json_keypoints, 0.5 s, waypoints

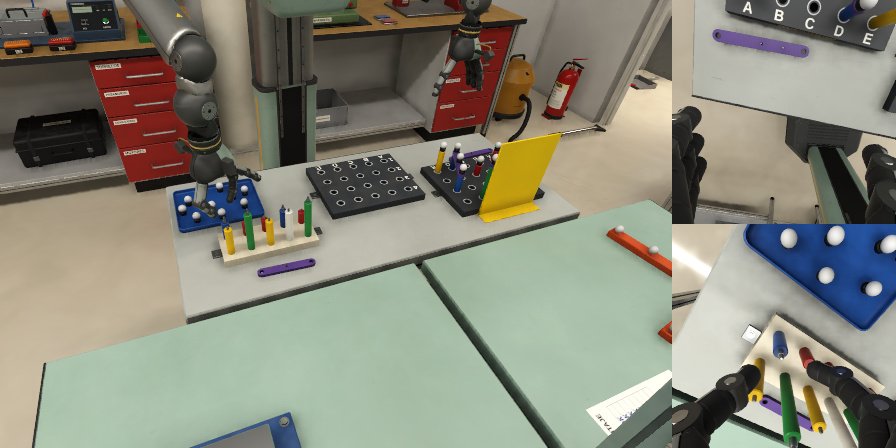R 542 -450 971, -3 6 -100, -51 86 7, 38, tips 0 -29 145, 23 102 129, 0 27 147, -23 102 129. L 415 317 1052, 0 0 -100, 0 -100 0, 126, tips 0 76 145, 23 -74 147, 0 -74 147, -23 -74 147. Base. Camera 1276 -611 1540, -64 40 -65, 50 87 4
{"right": {"points": [544.9, -457.5, 1090.5, 556.4, -474.5, 968.8, 526.9, -425.3, 972.8], "thumb": [0.0, -28.6, 144.5], "index": [23.0, 102.3, 129.2], "middle": [0.0, 26.6, 146.8], "ring": [-23.0, 102.3, 129.2]}, "left": {"points": [415.1, 317.5, 1172.2, 414.8, 244.3, 1052.3, 414.9, 390.4, 1052.1], "thumb": [0.0, 75.7, 144.9], "index": [23.0, -74.0, 146.6], "middle": [0.0, -74.0, 146.6], "ring": [-23.0, -74.0, 146.6]}, "base": [0.0, 0.0, 0.000]}

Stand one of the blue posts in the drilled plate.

{"right": {"points": [544.0, -458.2, 1062.3, 555.9, -475.5, 940.6, 526.0, -425.5, 944.6], "thumb": [0.0, -28.5, 144.6], "index": [23.0, 102.4, 128.8], "middle": [0.0, 25.8, 146.9], "ring": [-23.0, 102.4, 128.8]}, "left": {"points": [414.7, 317.6, 1172.2, 414.4, 244.4, 1052.3, 414.5, 390.5, 1052.1]}, "base": [-0.1, 0.0, 0.000]}
